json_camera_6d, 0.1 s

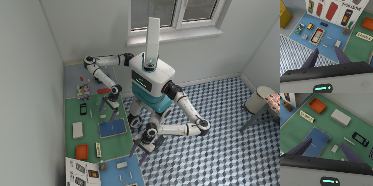R -271 179 1381, -41 80 45, -67 -59 45, 128. L -28 425 1125, -37 83 41, -76 -52 38, 70. Base. Camera 2122, 5 -63 -77
{"right": {"position": [-0.271, 0.179, 1.381], "rotation": [-0.624, 0.114, -0.773, -0.667, -0.593, 0.450], "gripper": 0.128}, "left": {"position": [-0.028, 0.425, 1.125], "rotation": [-0.536, 0.172, -0.826, -0.761, -0.523, 0.385], "gripper": 0.070}, "base": [0.000, 0.000, 0.000]}

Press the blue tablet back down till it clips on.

{"right": {"position": [-0.296, 0.136, 1.370], "rotation": [-0.494, 0.228, -0.839, -0.807, -0.479, 0.345], "gripper": 0.128}, "left": {"position": [-0.027, 0.425, 1.125], "rotation": [-0.536, 0.172, -0.826, -0.762, -0.521, 0.385], "gripper": 0.070}, "base": [0.000, 0.000, 0.000]}
